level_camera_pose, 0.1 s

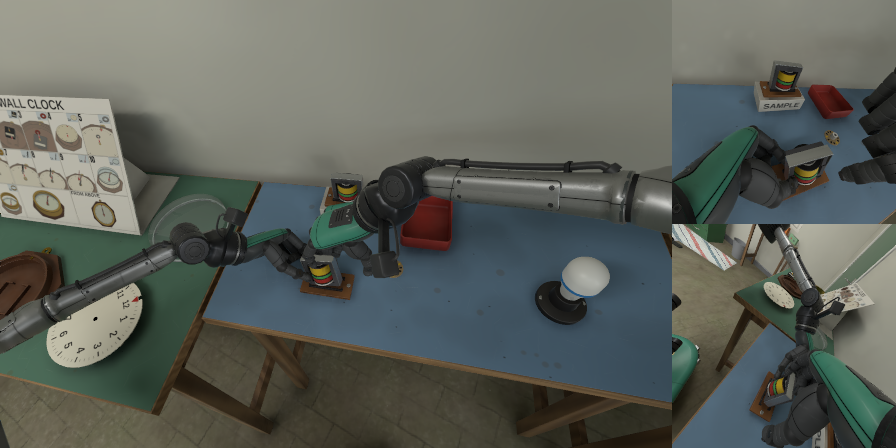R -46 495 291, 1 100 0, -98 1 21, 53, tips 15 0 124, 15 93 125, 6 44 74, -10 40 66, -21 39 59. L -116 581 338, 66 65 -38, -28 -26 -92, 8, tips 17 -30 124, 18 -61 126, 6 -45 63, -10 -43 56, -22 -42 50. Base. Camera 617, -8 79 61, 99 10 0
R488624323501600500402501521053t500500500i500500500m500500500r500500500l500500500 L471645334566565462472474408008t500500500i500500500m500500500r500500500l500500500 B500500500

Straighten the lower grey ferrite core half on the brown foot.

Rt500501500 L471645335566567465474477406000t500481494i501521492
